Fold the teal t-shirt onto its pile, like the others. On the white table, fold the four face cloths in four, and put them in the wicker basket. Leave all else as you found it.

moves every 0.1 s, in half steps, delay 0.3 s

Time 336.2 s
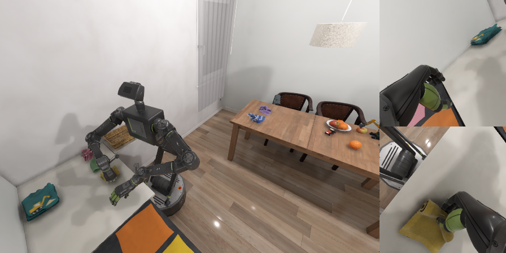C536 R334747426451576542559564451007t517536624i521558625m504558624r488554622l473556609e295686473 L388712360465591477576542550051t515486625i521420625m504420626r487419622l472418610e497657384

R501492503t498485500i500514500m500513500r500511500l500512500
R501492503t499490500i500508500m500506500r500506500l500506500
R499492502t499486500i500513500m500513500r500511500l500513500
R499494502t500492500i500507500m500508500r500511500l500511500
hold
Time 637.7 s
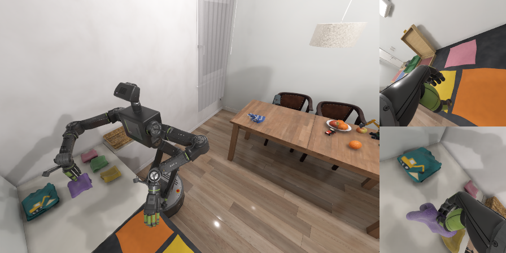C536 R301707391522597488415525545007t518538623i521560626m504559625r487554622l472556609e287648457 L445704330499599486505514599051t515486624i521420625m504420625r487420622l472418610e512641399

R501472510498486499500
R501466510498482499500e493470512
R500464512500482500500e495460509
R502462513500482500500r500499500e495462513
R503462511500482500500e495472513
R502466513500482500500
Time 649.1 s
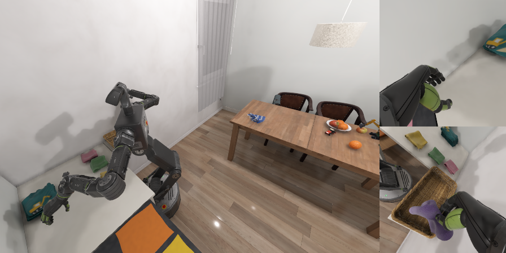C536 R328689583517597520438526426002t522541623i521560626m504556625r488553622l472555609e402660593 L317704335489599491573514566051t515486624i521420625m504420625r487420622l472418610e412641335

R511554497e521516487
R511554497e521512487
R512554500503500499500e519512488
R516548509504500498500
R520542521505500496500
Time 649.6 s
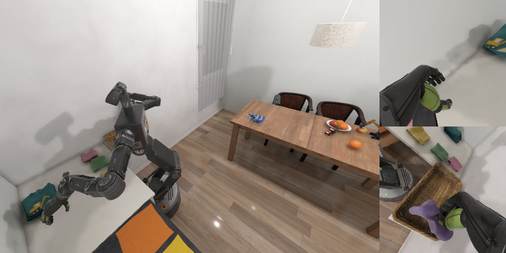C536 R331701582517596520438527426002t522541623i521560626m504556625r488553622l472555609e406662590 L317704335489599491573514566051t515486624i521420625m504420625r487420622l472418610e412641335

R525538528508500493500
R524534530508500493500
R513528517506500494500
R501524503505500496500
R490528490505500496500e488508505
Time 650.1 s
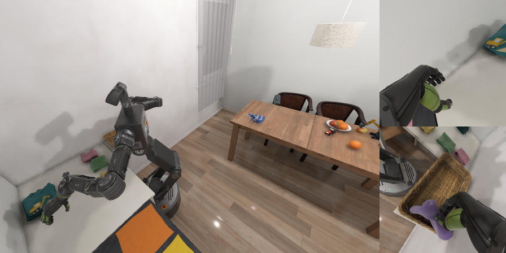C536 R336713587521595525439533428002t522541623i521560626m504556624r488553622l472555609e411663587 L317704335489599491573514566051t515486624i521420625m504420625r487420622l472418610e412641335

R484532484505498496500r500499500
R480534479505500496500
R479534476505500496500
R479532476
R479530476
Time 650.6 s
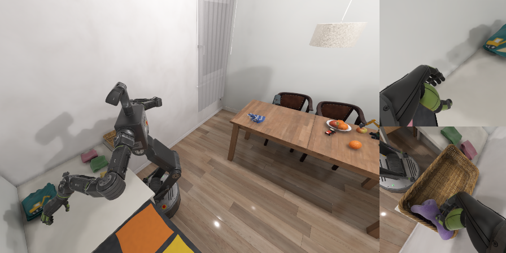C536 R336721586525592529441538429002t522541623i521559626m504556624r488552622l472555609e410664588 L317704335489599491573514567051t515486624i521420625m504420625r487420622l472418610e412641335

R478530474
R478530474e474510508
R478530474e473512507
R477530475e472506509
R477530475e469504510
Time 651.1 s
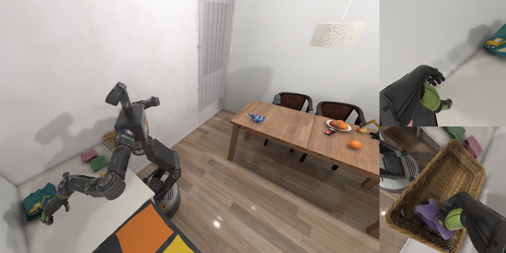C536 R330730580526591531441540430002t522541623i521559626m504556624r488552622l472555609e403664591 L317704335489599491573514567051t515486624i521420625m504420625r487420622l472418610e412641335

R477528475499500502500e473506507
R477528475498500503500e474508506
R478526474495500504500e475504507
R478526474495500504500e469494510 L500500500
R478524474495500504500e467482513
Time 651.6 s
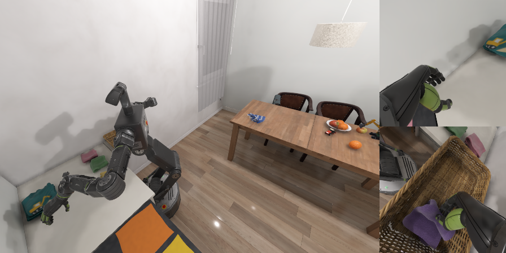C536 R324738573526592530441540430002t522541623i521559626m504556624r488552622l472555609e395666594 L317704335489599491573514566051t515486624i521420625m504420625r487420622l472418610e412641335

R482522480495500504500e468480511
R487516486e474484508
Re486492504
R499502497499500502500
hold
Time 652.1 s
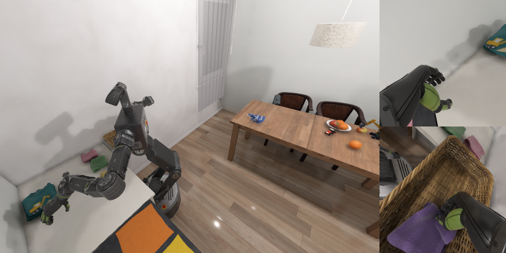C536 R319745567523594527440535428002t522541623i521559626m504556624r488552622l472555609e386663596 L317704335489599491573514567051t515486624i521420625m504420625r487420622l472418610e412641335

hold
hold
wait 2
R498498499t495514495i499488496m500496499r500501500e494490503
R497496498t494504498i500495498m500501500r499506500l500505500e488486505
R496496495t493492501i500503499m500507500r499511500l500510500e488486505
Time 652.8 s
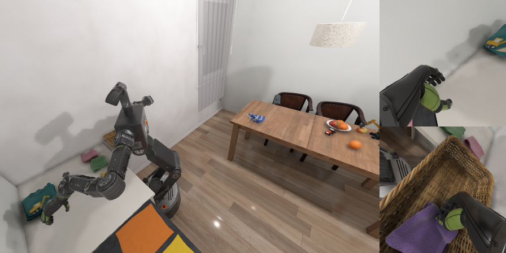C536 R319746566522594526440534428002t522541623i521559626m504556624r488552622l472555609e385662597 L317704335489599491573514566051t515486624i521420625m504420625r487420622l472418610e412641335

R496496495t493490501m500507500r500508499e491486504
R497494498t494482501i500511500m500514500r501510499l500512500e489486503
R497496498t496487501i500507501m500506501r500506500l501506500e489488503
R497496498t499486500i500512500m500511500r500512500l500511500e492492502
R498496499t500493500i500507500r500510500l500509500e490492501
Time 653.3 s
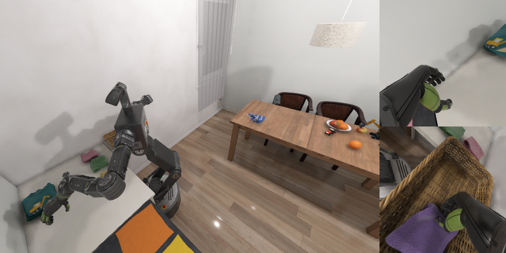C536 R318745565522594526440534428012t517535624i521562625m504561625r487561622l472563609e382659598 L317704335489599491573514566051t515486624i521420625m504420625r487420622l472418610e412641335

R498496499t501496500r500508500e495492501
Rm500502500
hold
R500498500
R496492495
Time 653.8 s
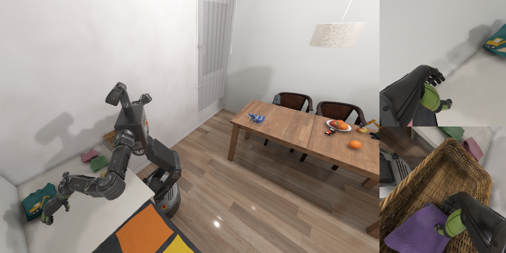C536 R318745565522594526440534428042t514518624i521575625m504575625r488575621l472577610e380657598 L317704335489599491573514567051t515486624i521420625m504420625r487420622l472418610e412641335

R493486489e489488503
R487476486e484480504
R486468485497500501500e491480504
R489460487496500502500e502486501
R495456493495500504500e516486500
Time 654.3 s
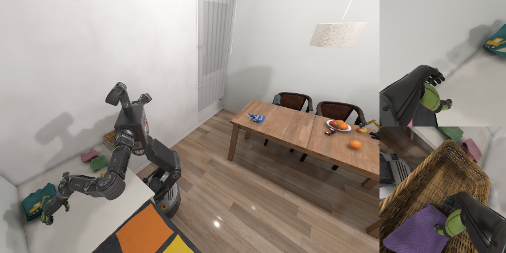C536 R317743564522594526439534428042t515518624i521575625m504575625r488576621l472578609e379656599 L317704335489599491573514567051t515486624i521420625m504420625r487420622l472418610e412641335

R499454497495500504500
R498456499495500504500
R498464499496500502500
R497474498497500501500
R498486499
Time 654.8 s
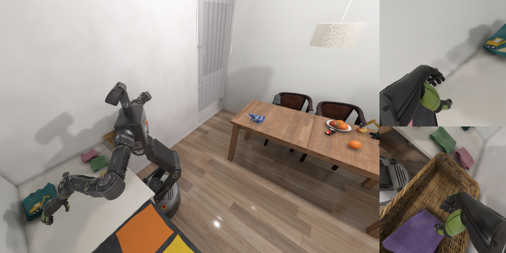C536 R314733561519595523439530427042t515518624i521575625m504575625r488576621l472578609e381652599 L316704335489599491573514566051t515486624i521420625m504420625r487420622l472418610e412641335

hold
R500500500
hold
R498498499i500501500l500501500
R491486488499498502500
R481470473499496502500t500498500i500502500m500502500r500502500l500502500
R471452455499494502500
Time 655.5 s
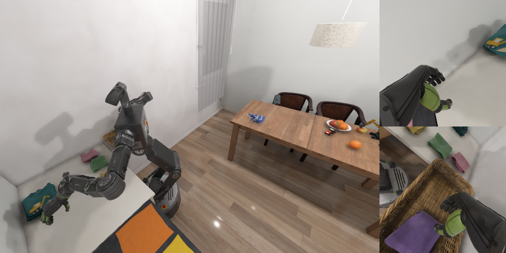C536 R314727561518596521438528426042t515518624i521575625m504575625r488576621l472578609e384652599 L317704335489599491573514566051t515486624i521420625m504420625r487420622l472418610e412641335

R461444443497492501500t500498500i500502500m500503500r500503500l500502500
R458452429497488501500
R457468422497482501500t501498500i500502500l500502500
R459482416496476502500r500501500
R459490411496472502500i500502500m500501500r500501500
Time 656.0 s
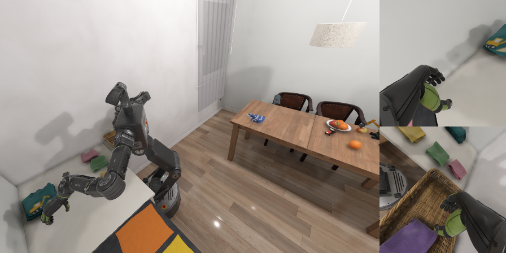C536 R308718552516597521441526423046t514516624i521577625m504577625r488578621l472580610e376651599 L317704335489599491573514567051t515486624i521420625m504420625r487420622l472418610e412641335

R460492410496472502500t500499500i500501500
R459492411496472502500t500499500i500501500m500502500r500502500l501501500
R462492411495472501500i500501500e401480459
R466494411495472501500t500499500e404480451
R485500410496474502500e417482452
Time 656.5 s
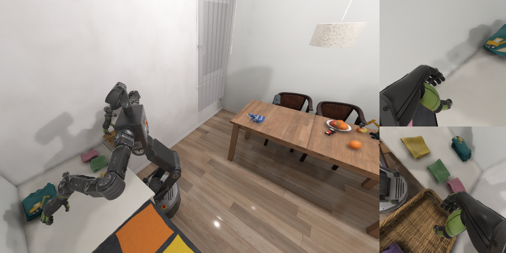C536 R297713530510597521459524412050t515515624i521579625m504579625r487579621l472581610e349647596 L316704335489599491573514567051t515486624i521420625m504420625r487420622l472418610e412641335

R509508408496472502500e427490451
R522510406495472501500e432498446
R523512405496472500500e432502442
R522512406496472500500e432502433
R520512405495472501500e435500428
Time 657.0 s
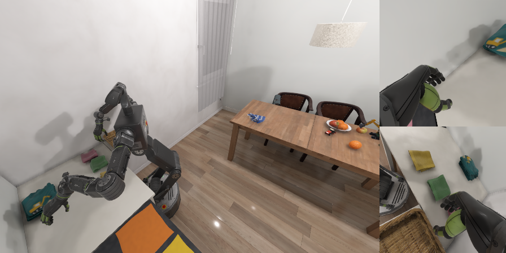C536 R291713505504598520483520404052t515514624i521580625m504581625r487581621l473582610e325642584 L316704335489599491573514567051t515486624i521420625m504420625r487420622l472418610e412641335

R519512407495472501500
R521514408496472500500
R523512409496472500500
R528512412493472500500
R543516421496474500500e466514423
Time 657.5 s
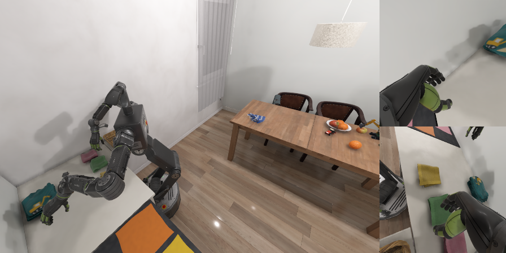C536 R296717479499599517509517402052t515514624i521580625m504581625r487581621l473582610e307643565 L316704335489599491573514567051t515486624i521420625m504420625r487420622l472418610e412640335

R558520427496474500500e472510424
R565520431496474500500
R567520432496474500500
R567522432497476498500
R567520432497476498500
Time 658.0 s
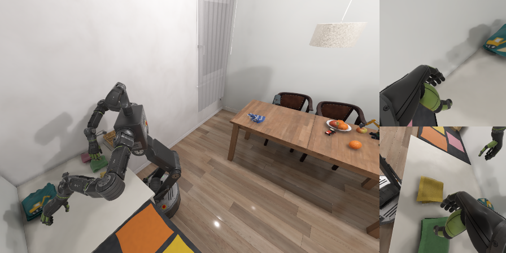C536 R306722456496599513534513407052t515514624i521580625m504581625r487581621l473582610e296647543 L316705335489599491573514567051t515486624i521420625m504420625r487420622l472418610e412641336

R564520433497474498500
R566522434496474500500e503524411
R564532438496476500500
R559540446498480499500
R545540462498484499500
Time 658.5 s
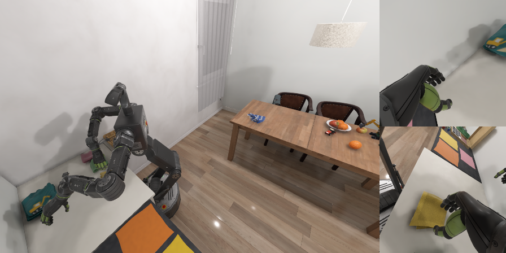C536 R323728437495599509555510417052t515514624i521580625m504581625r487581621l473582610e294654521 L316704335489599491573514567051t515486624i521420625m504420625r487420622l472418610e412641336

R533532475497488501500
R518518489
hold
hold
R501498503500500500500
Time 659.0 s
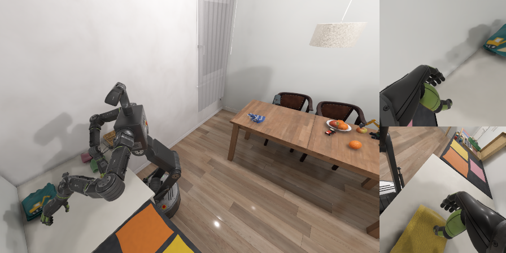C536 R337738424494600506569509428052t515514624i521580625m504581625r487581621l473582610e297663503 L316705335489599491573514567051t515486624i521420625m504420625r487420622l472418610e412641335

hold
R502502501
R502508501
R499516502
R500524500
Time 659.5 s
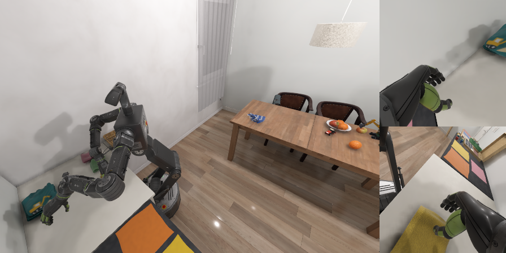C536 R337739423494600506569509429052t515514624i521580625m504581625r487581621l473582610e297663503 L316704335489599491573514566051t515486624i521420625m504420625r487420622l472418610e412641335

R500530500
R500532500
R500528500e506514490
R500520500
R500512500
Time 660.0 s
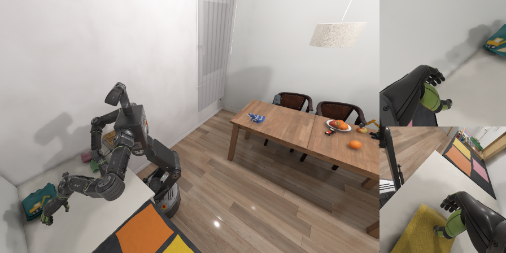C536 R337745423494600506569509429052t515514624i521580625m504581625r487581621l473582610e298667502 L316704335489599491573514567051t515486624i521420625m504420625r487420622l472418610e412641335

hold
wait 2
R501502503
R501506503t499499500
hold
hold
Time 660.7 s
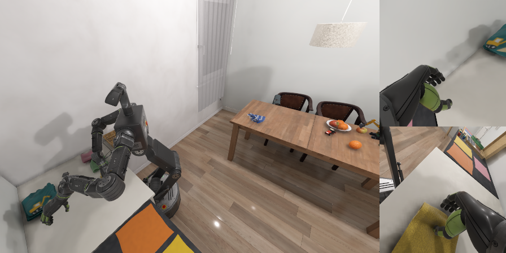C536 R337749422494600506569509429052t516514624i521580625m504581625r487581621l473582610e299670501 L316704335489599491573514567051t515486624i521420625m504420625r487420622l472418610e412641335

hold
R501504503
R501508503t498499500
hold
hold
hold
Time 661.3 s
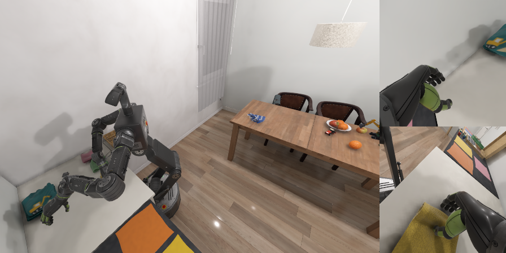C536 R337750422494600506569509428052t516513624i521580625m504581625r487581621l473582610e299670501 L316704335489599491573514567051t515486624i521420625m504420625r487420622l472418610e412641335

R499506506t499500500r500496500l500496500
Rt500506500i500497500m500499500r500494500l500495500
R496504507t500505500i500495500m500496500r500496500l500497500
R495504509i500495500m500495500r500495500l500497500
Rt499504500i500495500m500495500r500496500l500497500
R498506508t499504500i500495500m500495500r500495500l500497500
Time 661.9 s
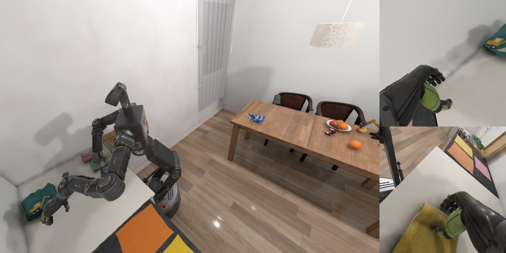C536 R337750422493600506569509428052t515514624i521580625m504580625r487578621l473579610e299670501 L316704335489599491573514567051t515486624i521420625m504420625r487420622l472418610e412641335

R498506508i500495500m500496500r500496500l500497500
R498506508t499509500i500495500m500495500r500495500l500497500
R498506508i500495500m500496500r500495500l500496500
R496504507t499510500i500495500m500496500r500495500l500496500
R496506507t500497500i500495500m500496500r500495500l500496500
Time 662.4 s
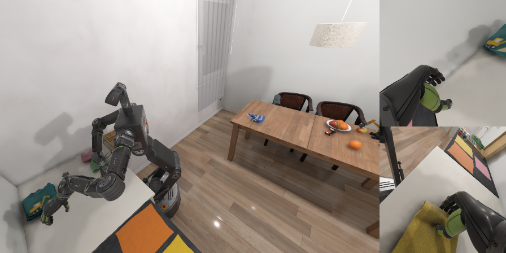C536 R336750423493600506569509429038t516519624i521572625m504573625r487571621l473575610e299670502 L316704335489599491573514567051t515486624i521420625m504420625r487420622l472418610e412641335

Ri500495500m500496500r500495500l500495500
R499506506t499495500i500494500m500495500r500495500l500495500
R497506510i500494500m500494501r500495500l500495500
R494506510i500494500m500495500r500496500l500494500
R494506510i500494500m500495500r500495500l500494500
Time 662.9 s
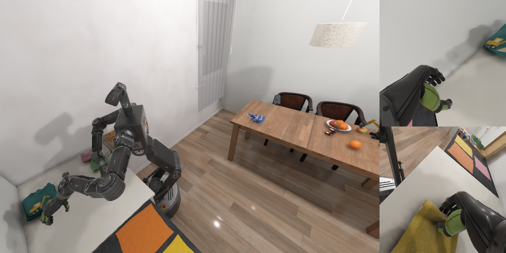C536 R335750424494600506569509429028t516523624i521565626m504567625r487564621l473569610e299670503 L316704335489599491573514567051t515486624i521420625m504420625r487420622l472418610e412641335

R495506509i500493500m500494500r500495500l500494500
R495506509i500493500r500495500l500494500
Ri500492499m500494500r500495500l500494500
Ri500491498m500494500r500495500l500494500
Rm500493500r500495500l500494500
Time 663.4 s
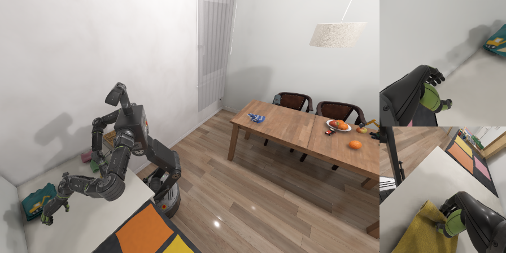C536 R334750425494600506569509429021t515522624i521557626m504559626r487557622l472560610e299670504 L316704335489599491573514567051t515486624i521420625m504420625r487420622l472418610e412641335

Rm500493499r500495500l500494499
Rt500506500i499497499m500497499
Rt501515498i499492497m500496497
Rt502524495i498488495m501494496
Rt502527494i498485494m501492496
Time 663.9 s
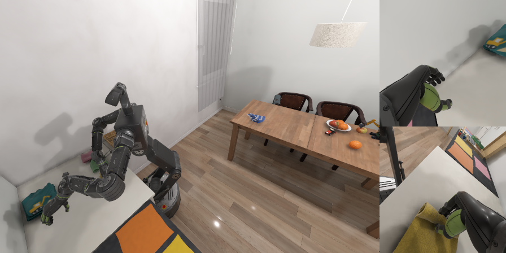C536 R334750425494600506569509429017t515519624i522550626m504551627r487549622l472551610e298670504 L316704335489599491573514567051t515486624i521420625m504420625r487420622l472418610e412641335

Rt502526494
Rt503526494m500492497
Rt503527493i499486494
Rm501491496
R501504503t503527493
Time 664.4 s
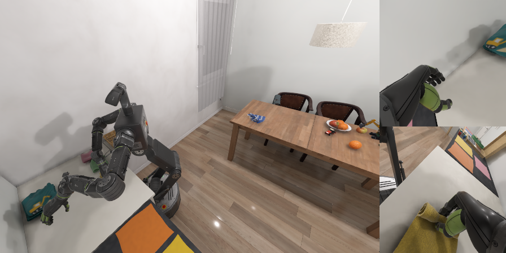C536 R333750426494600506569509429012t514522624i520549625m504550626r487548622l472549609e298670504 L316704335489599491573514566051t515486624i521420625m504420625r487420622l472418610e412641335

R501500503
R501496503
R501494503t503527493
R500490504
R499486506
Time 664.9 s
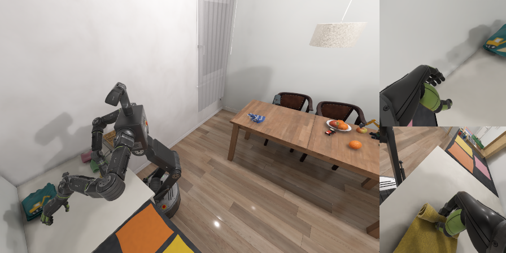C536 R334749426493600506569509429011t514523624i521549625m505549626r487548622l472549609e298670504 L316704335489599491573514567051t515486624i521420625m504420625r487420622l472418610e412641336

R498480508502502501500
R494474510504502505500
R489460515509502508500t505525492e491454492
R486446517510504510500
R484438519510506510500
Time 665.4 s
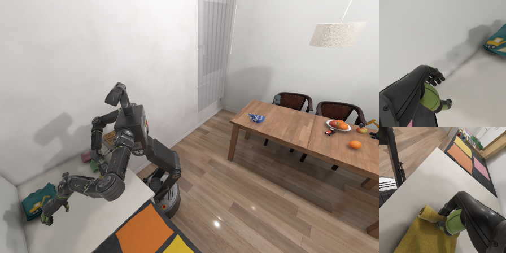C536 R333747426494600507569509428006t512527624i521548625m505548626r487548622l472549609e298668506 L316704335489599491573514567051t515486624i521420625m504420625r487420622l472418610e412641335

R483436518508508507500
R483436518505510503500
R483436518503512502500
R483434518502512501500e494452522
R481434517502510501500e497450521
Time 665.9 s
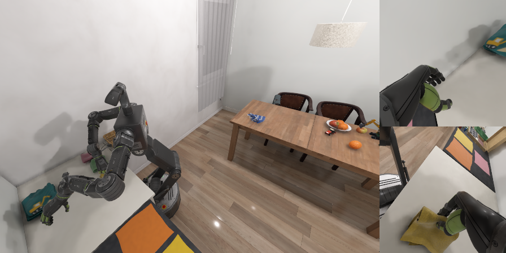C536 R329733431486598515565520426006t512527624i521547625m505548626r487548622l472549609e295655507 L316704335489599491573514567051t515486624i521420625m504420625r487420622l472418610e412641335

R481436517502510501500
R484436516502512501500
R485444514502510501500
R489458512502506501500
R493476508502504501500
